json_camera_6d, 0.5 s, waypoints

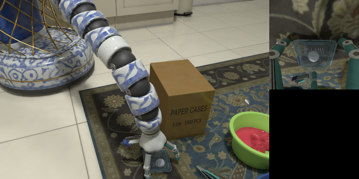R 80 260 781, 18 82 54, 45 -56 70, 133, tips 0 -75 147, 65 37 147, -64 37 147. Camera 693, 0 -82 -58
{"arm": {"position": [0.080, 0.260, 0.781], "rotation": [-0.876, -0.119, 0.466, 0.448, -0.559, 0.698], "gripper": 0.133, "thumb": [0.000, -0.075, 0.147], "index": [0.065, 0.037, 0.147], "middle": [-0.064, 0.037, 0.147]}}

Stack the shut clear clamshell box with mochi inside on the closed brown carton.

{"arm": {"position": [0.080, 0.260, 0.783], "rotation": [-0.877, -0.119, 0.466, 0.447, -0.559, 0.698], "gripper": 0.134, "thumb": [0.000, -0.076, 0.146], "index": [0.064, 0.037, 0.147], "middle": [-0.064, 0.038, 0.147]}}
